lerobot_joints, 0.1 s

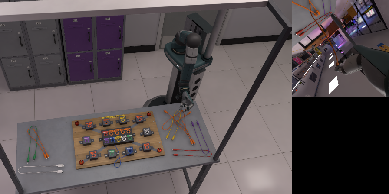R joints -58 46 132 -93 -94, 385 453 232, 93 35 12, -35 94 -1, 0, tips 14 39 125, 15 60 126, 7 45 63. Torso joints 744. Base. Camera 1409 1263 1846, -42 -48 -77, -83 55 10
{"j1.pos": -57.9, "j2.pos": 45.7, "j3.pos": 131.5, "j4.pos": -92.6, "j5.pos": -94.4, "grip.pos": 0, "thumb_x.pos": 14.5, "thumb_y.pos": 38.9, "thumb_z.pos": 124.8, "index_x.pos": 15.4, "index_y.pos": 60.1, "index_z.pos": 126.4, "middle_x.pos": 6.8, "middle_y.pos": 44.7, "middle_z.pos": 63.0, "t1.pos": 743.7, "forward.pos": 0.0, "left.pos": 0.0, "turn_left.pos": 0.0}

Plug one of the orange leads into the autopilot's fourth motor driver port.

{"j1.pos": -59.1, "j2.pos": 46.1, "j3.pos": 129.5, "j4.pos": -97.8, "j5.pos": -100.4, "grip.pos": 0, "thumb_x.pos": 16.5, "thumb_y.pos": 53.9, "thumb_z.pos": 118.8, "index_x.pos": 18.5, "index_y.pos": 43.3, "index_z.pos": 120.4, "middle_x.pos": 6.8, "middle_y.pos": 44.7, "middle_z.pos": 62.7, "t1.pos": 743.7, "forward.pos": 0.1, "left.pos": 0.0, "turn_left.pos": 0.0}
